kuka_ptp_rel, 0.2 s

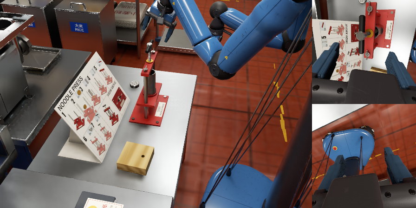R joints 0 -12 122 0 -110 0, 350 -215 966, 0 0 -100, 0 -100 0, 74. L joints -25 22 112 0 -111 -63, 542 -4 1146, 35 -17 -92, -94 -5 -35, 90. Torso joints 814. Base. Camera 90 1028 1698, 31 -71 -63, -91 -41 1

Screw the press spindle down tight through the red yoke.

END
